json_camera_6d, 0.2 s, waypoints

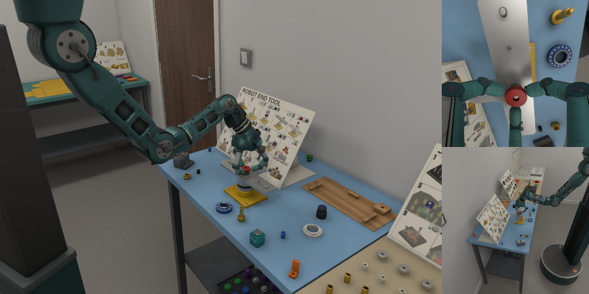R 85 81 1156, 2 90 44, -100 -1 6, 35, tips 0 -27 137, 22 13 136, -22 13 136. Base. Camera 1529, -2 -90 -44
{"arm": {"position": [0.085, 0.081, 1.156], "rotation": [-0.064, 0.437, -0.897, -0.998, -0.014, 0.064], "gripper": 0.035, "thumb": [0.000, -0.027, 0.137], "index": [0.022, 0.013, 0.136], "middle": [-0.022, 0.013, 0.136]}, "base": [0.000, 0.000, 0.000]}

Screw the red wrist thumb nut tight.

{"arm": {"position": [0.085, 0.081, 1.155], "rotation": [0.343, 0.409, -0.846, -0.939, 0.164, -0.302], "gripper": 0.035, "thumb": [0.000, -0.027, 0.137], "index": [0.022, 0.012, 0.136], "middle": [-0.022, 0.013, 0.136]}, "base": [0.000, 0.000, 0.000]}
